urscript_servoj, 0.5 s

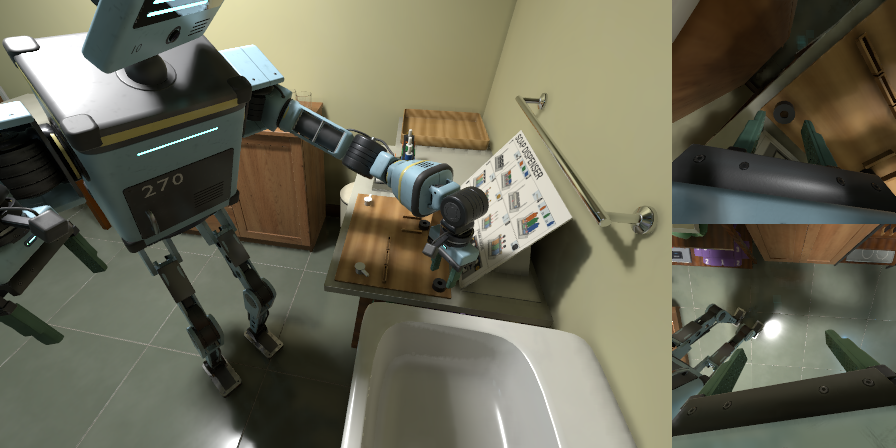R joints 120 70 -67 134 -73 99 -162, 363 -274 296, 10 12 -99, 75 -66 -1, 110. L joints 88 27 -45 53 51 -96 81, 647 339 58, 0 0 -100, -93 37 0, 51. Torso joints 400. Base. Camera 823 -210 657, -54 54 -64, 72 70 -1
servoj([2.0940, 1.2229, -1.1667, 2.3398, -1.2811, 1.7226, -2.8319]) # right
rq_move(0) # right
servoj([1.5373, 0.4747, -0.7776, 0.9242, 0.8911, -1.6812, 1.4171]) # left
rq_move(137) # left
set_torso([0.400])
set_base([0.000, 0.000, 0.0000])

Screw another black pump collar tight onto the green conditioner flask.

servoj([1.5107, 0.4384, -0.7880, 0.8309, 0.8634, -1.6039, 1.3794]) # left
set_base([0.000, 0.000, -0.0001])
